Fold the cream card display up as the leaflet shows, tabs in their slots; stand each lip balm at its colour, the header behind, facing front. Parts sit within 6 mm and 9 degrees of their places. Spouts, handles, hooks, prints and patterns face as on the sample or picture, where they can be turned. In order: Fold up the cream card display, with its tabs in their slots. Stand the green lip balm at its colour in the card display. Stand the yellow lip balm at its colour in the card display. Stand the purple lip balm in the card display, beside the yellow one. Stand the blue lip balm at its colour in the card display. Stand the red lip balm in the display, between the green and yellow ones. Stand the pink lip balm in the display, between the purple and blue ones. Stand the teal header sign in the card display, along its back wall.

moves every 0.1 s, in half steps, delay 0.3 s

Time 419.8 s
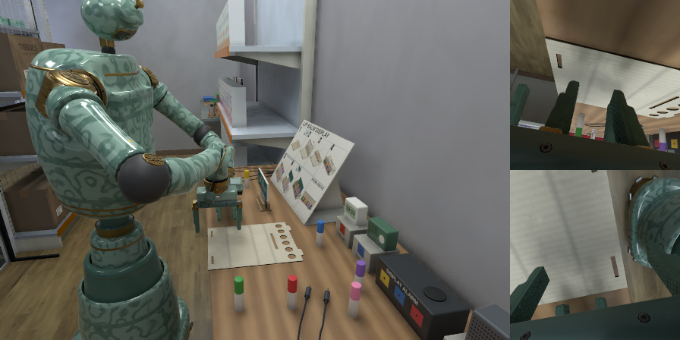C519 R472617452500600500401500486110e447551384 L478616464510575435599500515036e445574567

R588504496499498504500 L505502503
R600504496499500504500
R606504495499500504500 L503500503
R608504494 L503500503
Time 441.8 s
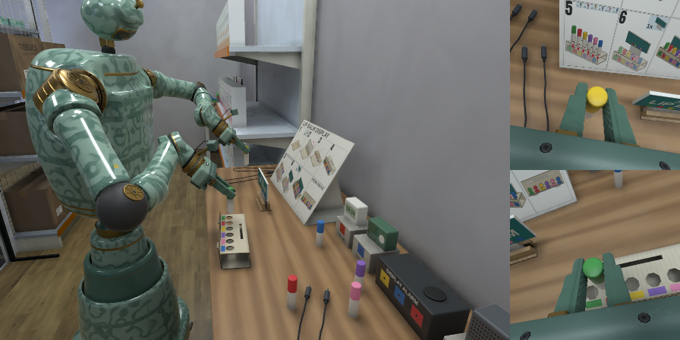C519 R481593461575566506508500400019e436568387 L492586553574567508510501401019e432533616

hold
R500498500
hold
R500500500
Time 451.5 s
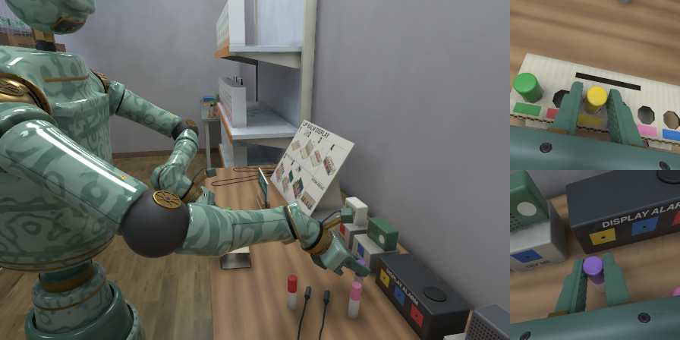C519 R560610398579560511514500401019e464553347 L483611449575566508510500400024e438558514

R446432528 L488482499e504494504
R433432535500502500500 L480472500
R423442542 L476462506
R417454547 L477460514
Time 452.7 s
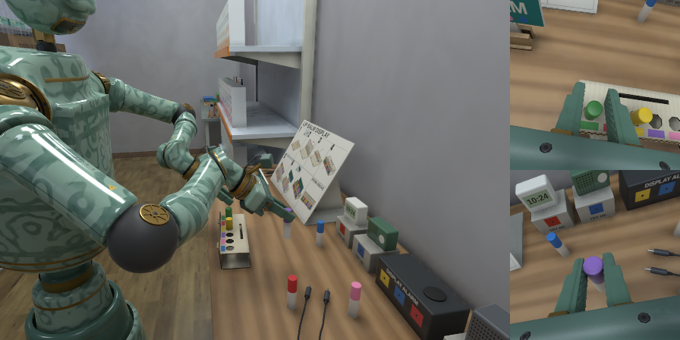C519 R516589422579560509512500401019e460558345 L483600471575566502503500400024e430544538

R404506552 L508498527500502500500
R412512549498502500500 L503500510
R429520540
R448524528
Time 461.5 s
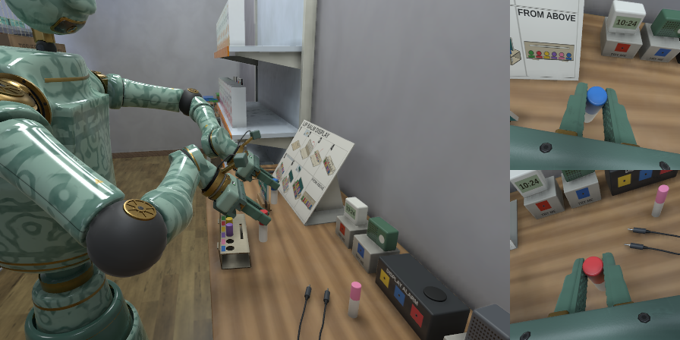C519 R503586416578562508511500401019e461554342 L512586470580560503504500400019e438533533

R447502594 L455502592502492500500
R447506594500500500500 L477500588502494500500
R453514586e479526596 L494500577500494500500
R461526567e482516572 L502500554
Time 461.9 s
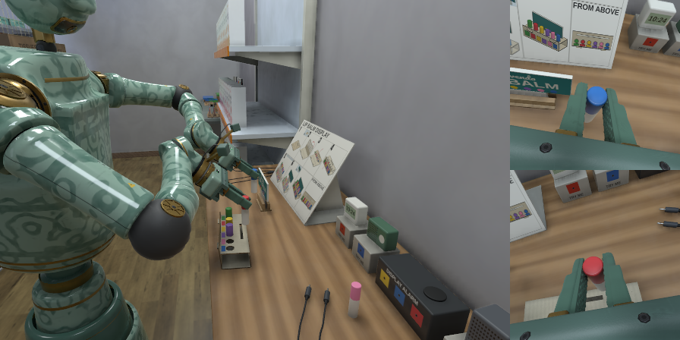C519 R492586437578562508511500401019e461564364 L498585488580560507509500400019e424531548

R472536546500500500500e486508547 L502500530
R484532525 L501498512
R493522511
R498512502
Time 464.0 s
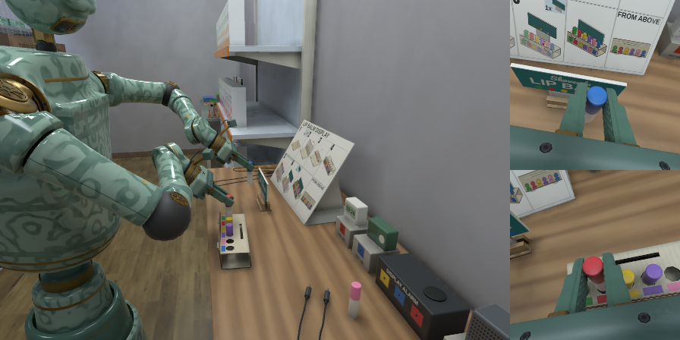C519 R482597456578562508510500401019e457568381 L497585503580560510512500401019e416529554

R500548500
R500538500
R498524498
R498510500
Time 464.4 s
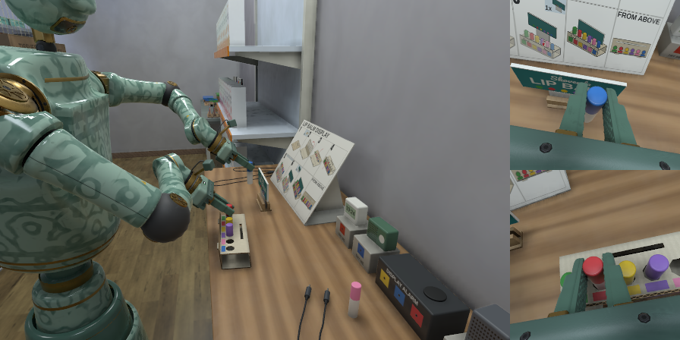C519 R482606456578562508510500401019e456569381 L497585503579560510512500401019e416529554

R500504500500502502510
R500500500500502500505
R498498500500500500500
hold
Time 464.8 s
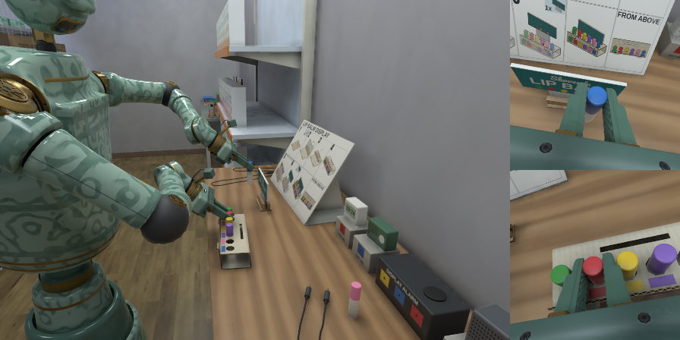C519 R482610456578562508510500400025e455570381 L497585503580560510512500401019e416529554

hold
R498496498
R496492498
R488484499
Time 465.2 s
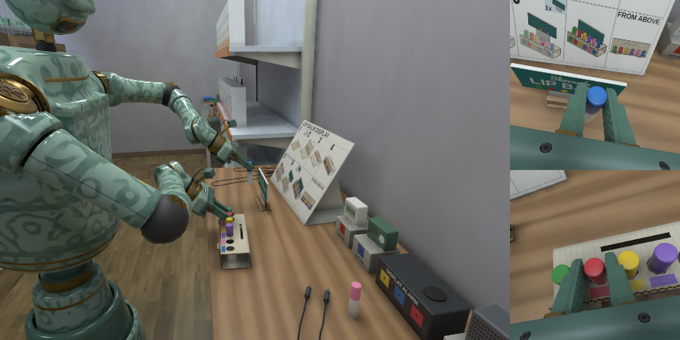C519 R482609456578562508510500400024e455570381 L497585503580560510512500401019e416529554

R480474498
R477464492
R483462483e497506488
R505468465 L498498494
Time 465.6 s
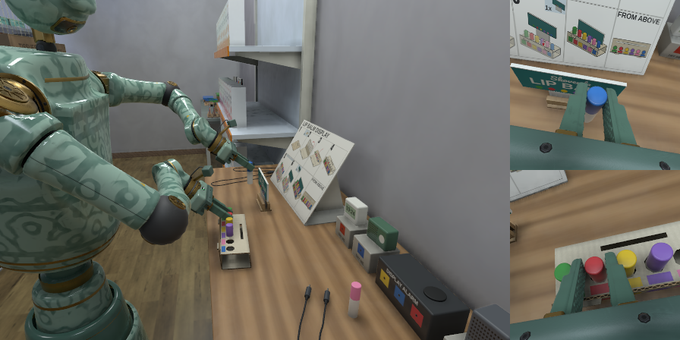C519 R479606456578562508510500401024e454571381 L497585503579560510512500401019e416529554

R532480449 L497500486
R555492433 L495500462
R566496423500502498518 L491498439
R574498418 L487498415e557514455
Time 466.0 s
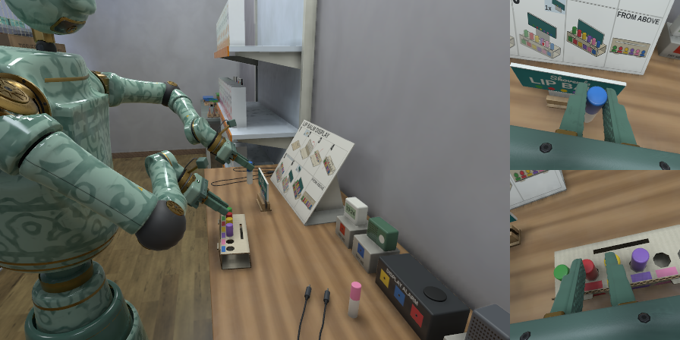C519 R480600449578562508510500401024e456570374 L497586502580560510512500401019e417529554

R574500418 L484498399
R574498418e519442414 L481498391
R574498418502500498500e512444419 L481500389500502500500
R574498418 L483498389
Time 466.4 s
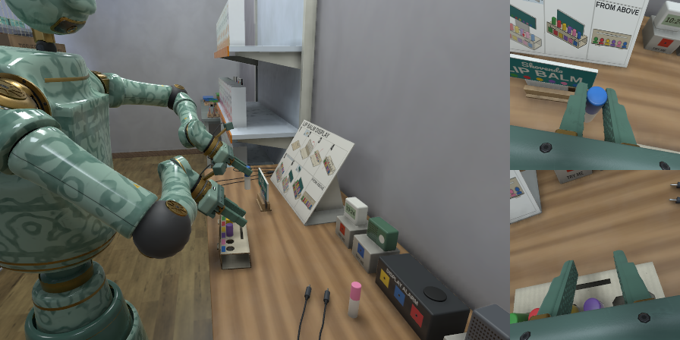C519 R495600432578562507509500400042e462561356 L494585485580560510512500401019e428533545

R572500418 L483498391500502500500
R574498416 L481498391
R572498418 L482500393
R572498420500502498500 L484502393500502500500e530524397
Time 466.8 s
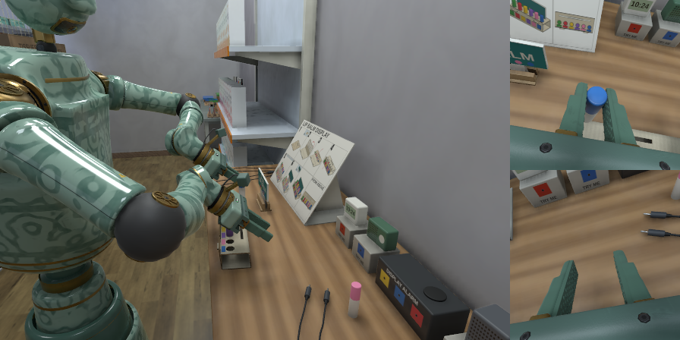C519 R511600415579561507509500400042e463550340 L491585461579560509511500401019e440540527

R572498420 L484508395e522522398
R574498418 L484520403e511526405
R572498418 L483534415498502500500e502530418
R566498427502500498500 L489538439e497524440
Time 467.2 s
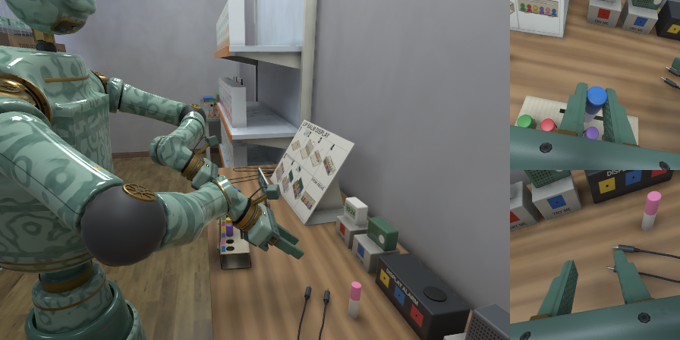C519 R527600397579561507508500400042e460543329 L488586438579560509511501401019e447546505

R557498437 L493534462e495516462
R541498455 L497520484
R524498472 L496510496
R509498487 L498502500
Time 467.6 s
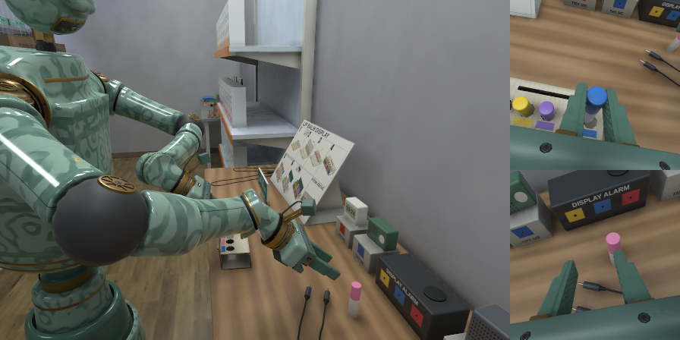C519 R542600381579561507508500400042e458539324 L486594424579560508510500401019e447551491

hold
hold
hold
hold
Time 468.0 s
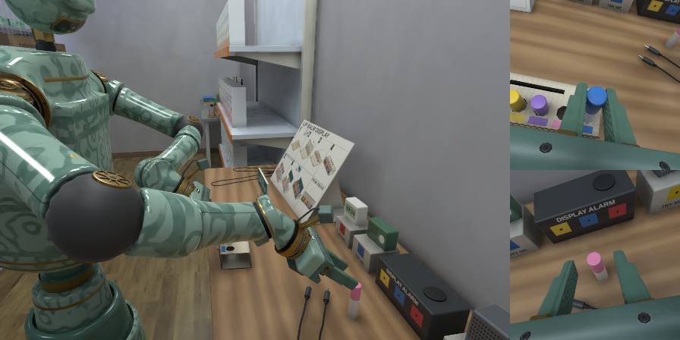C519 R545600377579561507508500400042e458538323 L485595424579560508510500400019e446552490

hold
R498500502
hold
R498500502
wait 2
R506512502 L500502502
R514526503 L500506502
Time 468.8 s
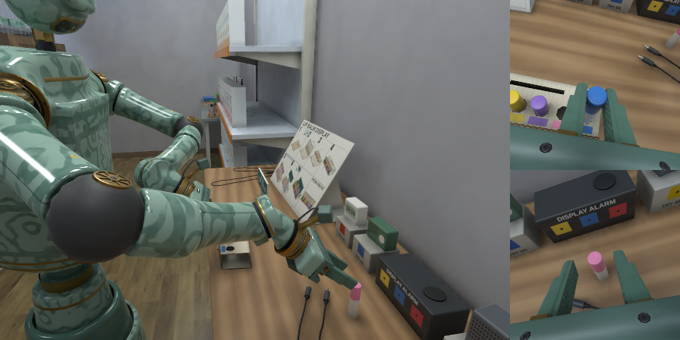C519 R545600378579561507508500400042e458538323 L485595424579560508510500400019e446552490

R522538504 L500512500
R529544506 L500518500
R524538504 L500528500
R516522503 L500538500
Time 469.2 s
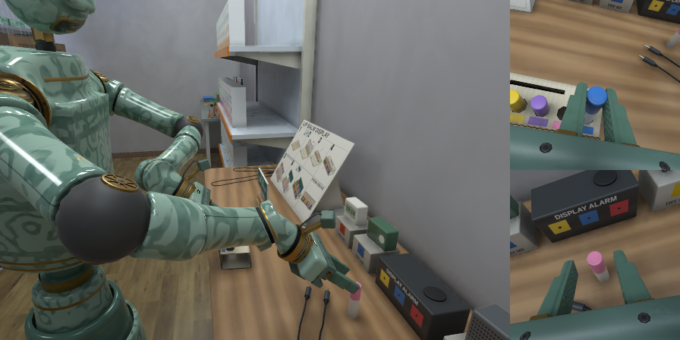C519 R548605378579561507508500400042e459540327 L486597424579560508510500400019e446552490

R510508501 L498546498
R504504500500500498475 L498548500
L498536500
R498498500500500500500 L498522498
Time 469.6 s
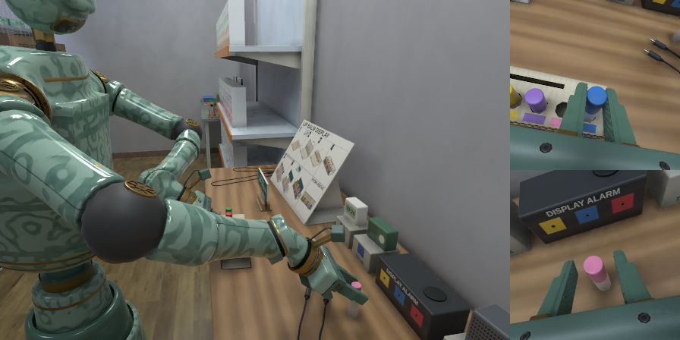C519 R552611379579561507509500400042e461544332 L486604424579560508510500401019e445555489

R498496500500500500496 L498510500
L498502500500500500510
R498488502 L500500500500500500505
R496474502
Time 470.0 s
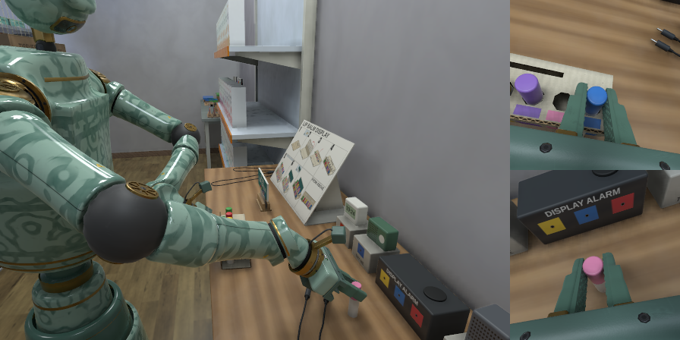C519 R552611379580560507509500400019e461544332 L486610424579560508510500400019e444557488

R491452507 L498496500
R485434511 L494492500
R475422520e500456478 L486482499
R468422525 L478472500
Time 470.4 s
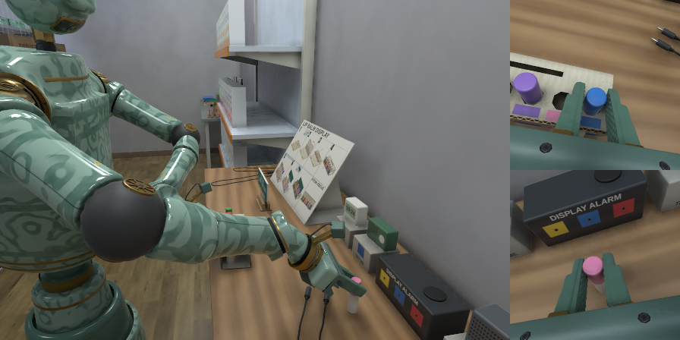C519 R551606380580560507509500400019e461541330 L486610424579560508510500400024e444557488

R458432531 L474464502498498500500e501498508
R451448538 L475462508496496502500
R441470547500500502500 L484470523492490507500
R432488554 L495480541487486511500
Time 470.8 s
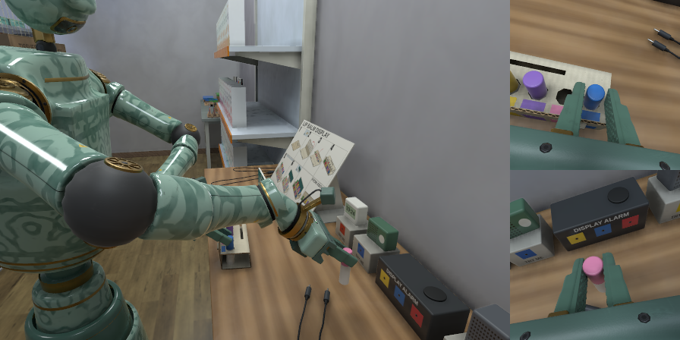C519 R545590385580560507509500400019e460533325 L482605424579560508510499401024e444557490

R428496558 L504488556481482516500
R426500558 L511494563477478518512
R424502558498498500500 L515496565475476518500
R426500558 L515496565475476518500
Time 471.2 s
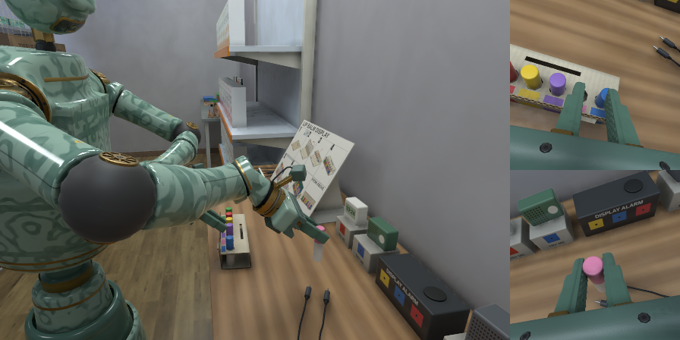C519 R531586395580560507509500400019e461534326 L480600432574567509520491402024e443557498

R424500558 L515496567475476520500
R424500558 L515496567477476520500
R424500558 L515494567477476518500
R426500558 L513494563475478518500
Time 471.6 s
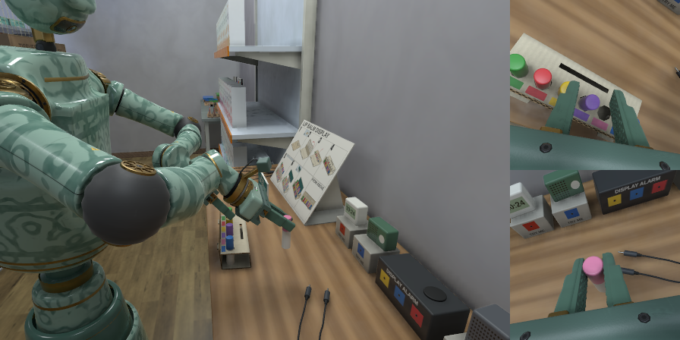C519 R515586408580560507510500400019e463539333 L483599446562578507538478410036e440555513

R426502558e513532563 L515496563475478520500
R426502556e509536565 L515496565477476520500
R432508552 L515494565477476518500
R438520547 L513494563475476518500
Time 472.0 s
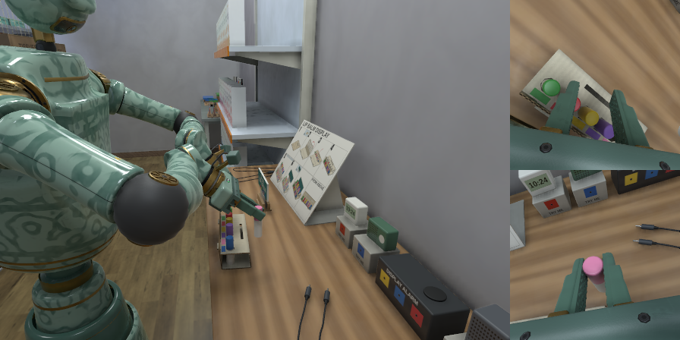C519 R499586420580560508510500400019e466546344 L486598460550587502557469424036e435552526

R453532536 L515494563475478518500
R468538525 L515494563475478520500
R483530511 L515492563475476520500
R492516505 L515492563477476518500
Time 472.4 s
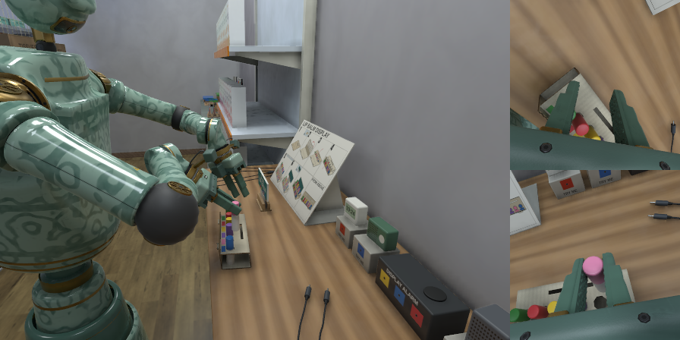C519 R486590430580560508510500400019e465555357 L489597473538592493573466441036e429549537

R498508500 L515492561477478518500
L515492563475478520500
L515492563475476520500
L515492563475476518500
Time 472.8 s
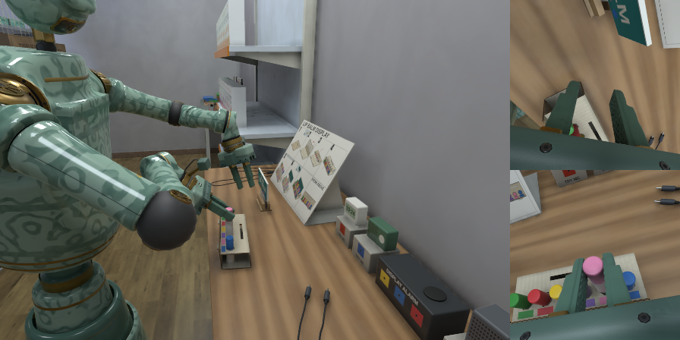C519 R484595432580560508510500400019e464558359 L493596487527595482586468460036e424546544

L515492561477476518500
L517492561477478518500
L517490563477478520500
L517490563475476520500
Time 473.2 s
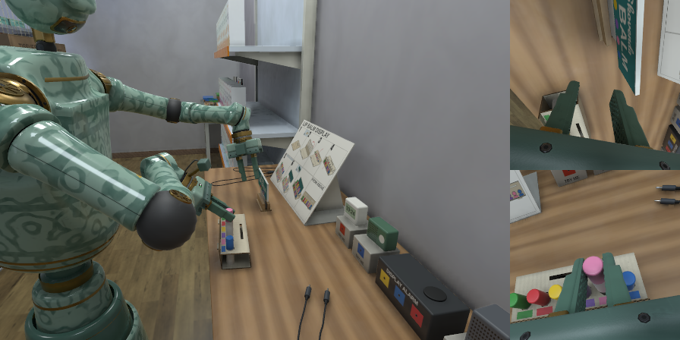C519 R484595432580560508510500400019e464558359 L496594500518593468595475482036e420544547

L517490561475476518500
L517490561477478518500
L516490555481480518500
L516492545483482513500
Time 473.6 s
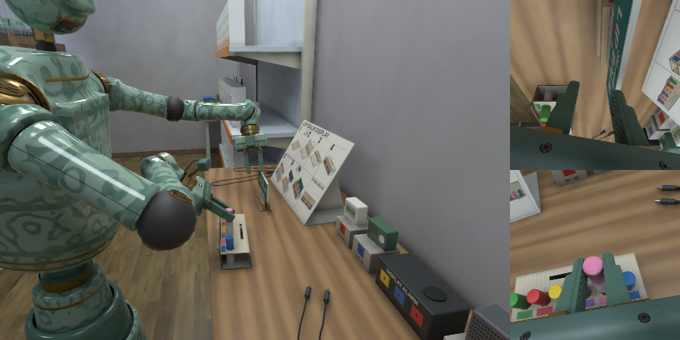C519 R484595432580560508510500400019e464558359 L500592513512588454599487502036e421542547

L509494531489486509500
L503496518494492504500
L501498508498498502500
hold
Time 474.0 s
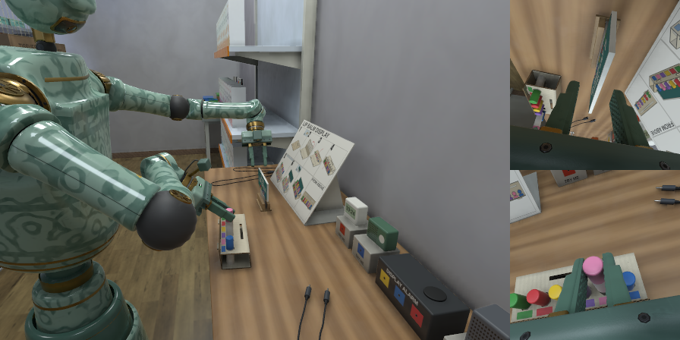C519 R484595432580560508510500400019e464558359 L503590523510582444599499515036e426541544

hold
hold
hold
hold
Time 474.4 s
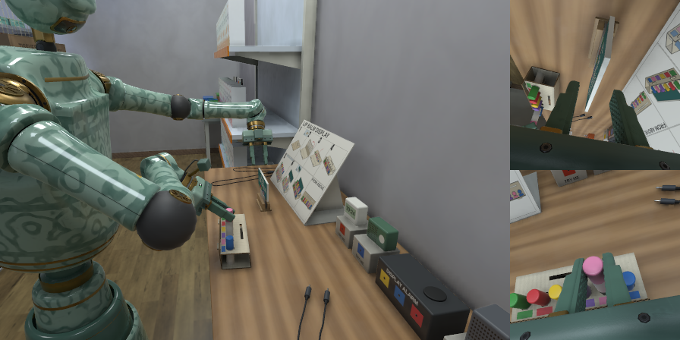C519 R484595432580560508510500400019e464558359 L503590524509582443599500516036e427541543

R500498498
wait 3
R498502498 L500508500
R498506498 L500518500500498500500
R500514498 L500530498
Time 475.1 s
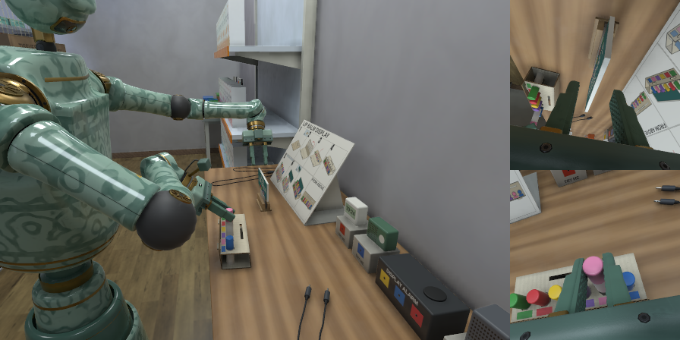C519 R484595431580560508510500400019e464558358 L503590524509582444599500516036e427541543

R500520498 L500538500
R500528498 L500538500
R500536498 L500534500
R500544500 L500520500
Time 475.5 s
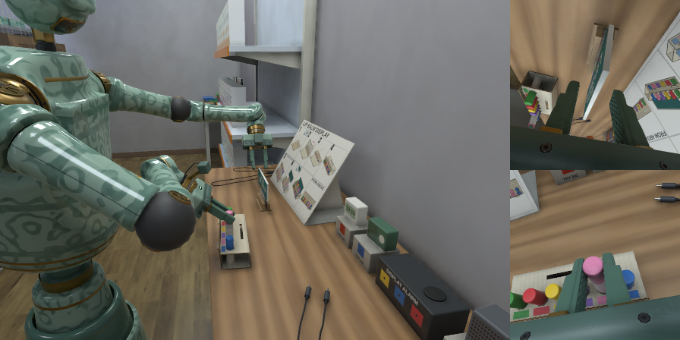C519 R484597431580560508510500400019e464558358 L503596524510582443599500517036e427543541

R498548500 L498508500500500500464
R498538500e500502506 L498502500
R498522498
R500510498
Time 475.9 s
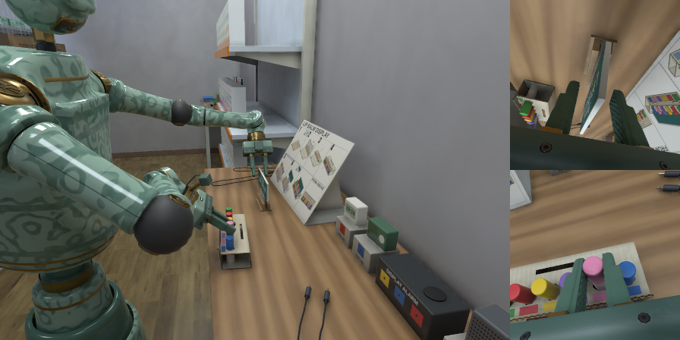C519 R485607431580560508510500400019e462560359 L503601524510582443599500517027e428545540

R498502500498500502510
R498500500498500500505 L498496500
R498498500500500500500 L498488500
R496498498 L498472498
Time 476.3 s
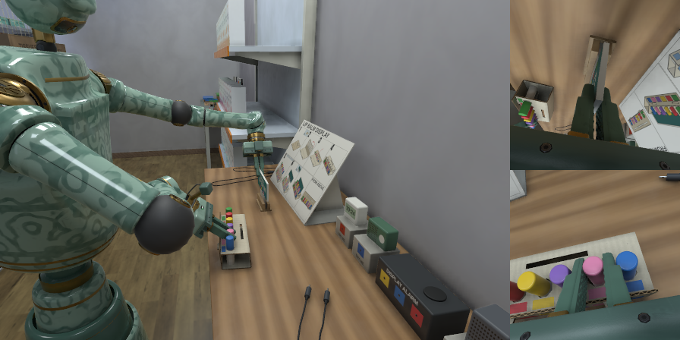C519 R484610431579560508510500400028e463560359 L503602524510582443598500518005e428545540

R494492498 L496456496
R486482499 L495438490
R480472498 L492430481e488468523
R477466492 L489436459
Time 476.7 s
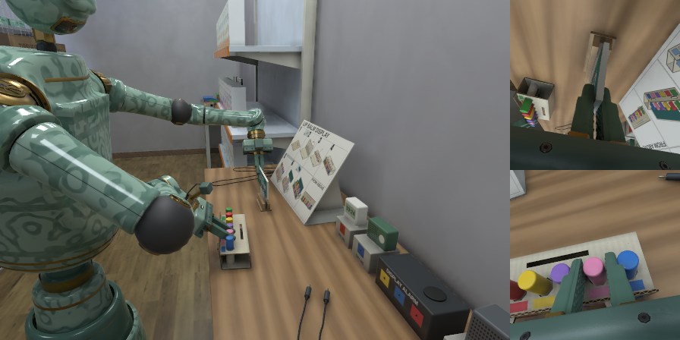C519 R484609431579560508510500400024e463561359 L503597524510582444598500518005e427544542

R481462483500498500500 L483446433500502500500
R501468464500496502500 L479466411500504500500
R524480446500494504500 L476482400498504500500
R546490428498492504500 L476494394498504500500
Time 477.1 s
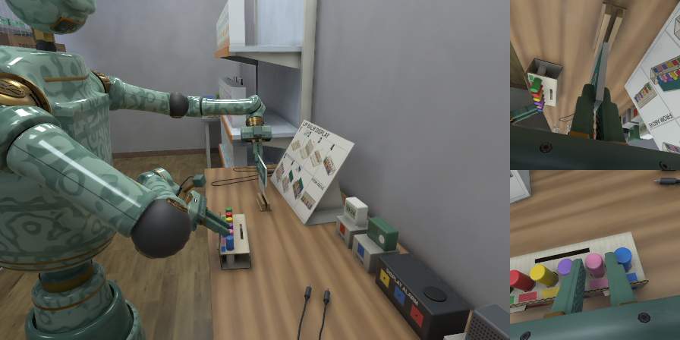C519 R480603429579561508511500401024e461561357 L501584516510582444599500517005e424539547

R558494419498490506500 L473498392498504500500
R563496415500490506500e492416400 L473498392498504500500
R563496415500490506500 L473498390
R556496423500492506500 L473500392500504500500
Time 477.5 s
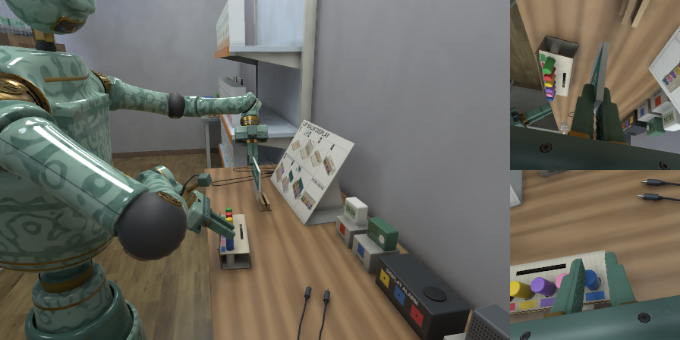C519 R488600415576563512516499401024e463549340 L496582494508582444599500514005e423540546

R545496436500494504500 L474502396
R531498457500496502500 L477512408498504500500e524510472
R516498477 L482522423
R507498491500498502500 L488526447
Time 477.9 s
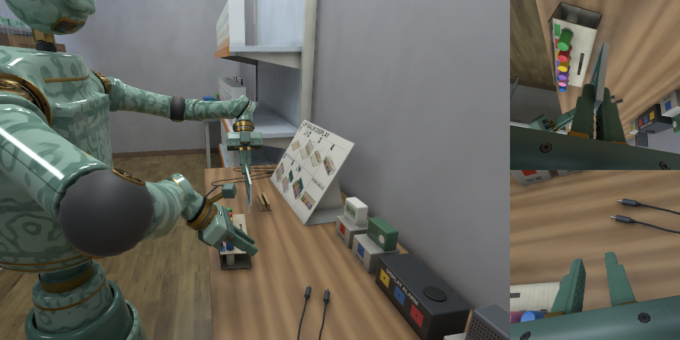C519 R500600399573566517522500402024e458536323 L491582471507582444599500512005e427543542

R500500498 L492524469
R498500500500500500500 L495514488
L498504496
hold
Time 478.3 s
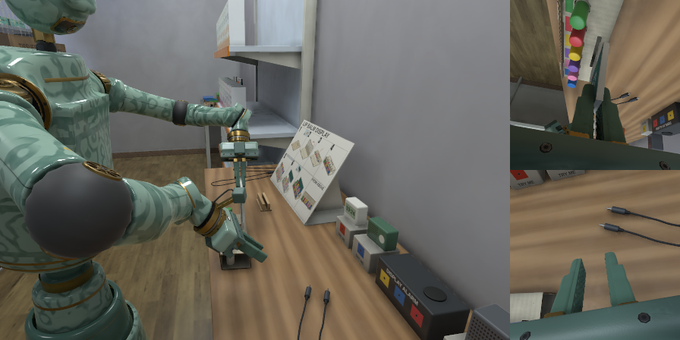C519 R503599396572567518524500403024e456534320 L488587459506582443599500511005e430546537

hold
L498502500
L498506498
L498510496500502500500
L500514494
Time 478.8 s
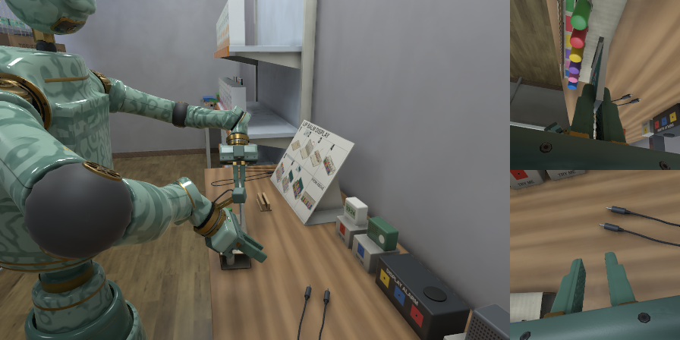C519 R503600396572567518523500403024e456534320 L488588458506582443599500511005e430546537

L500514496
L500512498
L500514500
L502520500
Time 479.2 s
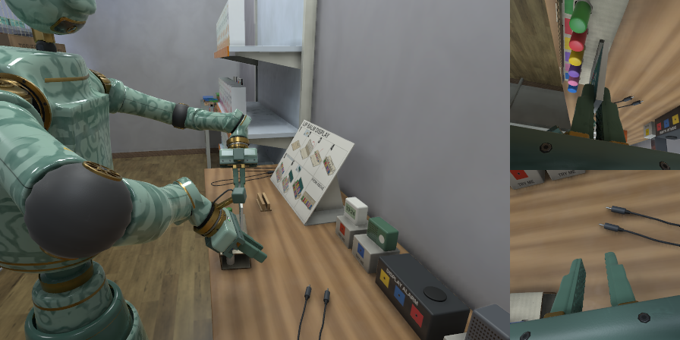C519 R503600396572567518523500403024e456534320 L488591457505582443600500510005e430548536

L502530500
L500538500
L498538500
L498532500
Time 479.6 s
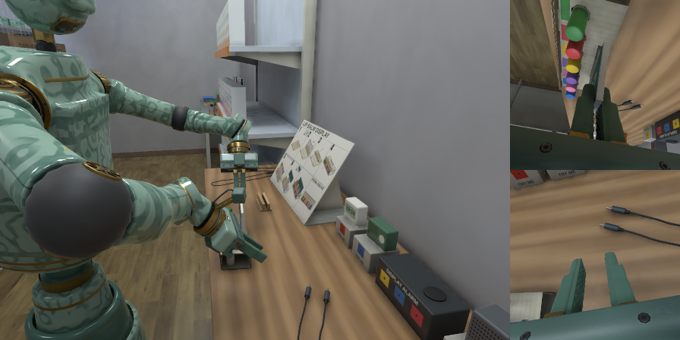C519 R503600396572567518523500403024e456534320 L489596457505582443600500510005e430550535

L498522500
L500510500500500498511
L500502500
hold
